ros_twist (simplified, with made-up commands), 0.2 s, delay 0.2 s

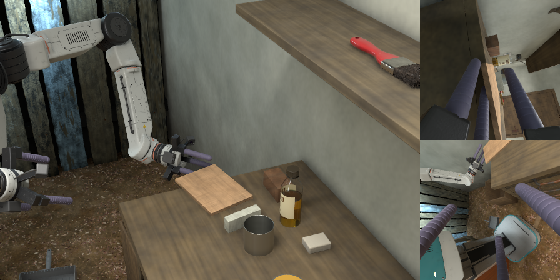R 422 -104 235, 9 79 -60, 97 -20 -11, 116. L 605 404 11, 99 -15 0, 0 0 100, 52. Camera 1154 -918 964, -33 79 -51, 93 36 -3

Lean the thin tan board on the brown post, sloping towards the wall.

right_twist: {linear: {x: 0.000, y: 0.000, z: 0.000}, angular: {x: 0.00, y: 0.00, z: 0.00}}
right_gripper: {position: 0.116}
left_twist: {linear: {x: 0.004, y: -0.002, z: 0.001}, angular: {x: 0.00, y: 0.00, z: 0.00}}
left_gripper: {position: 0.052}
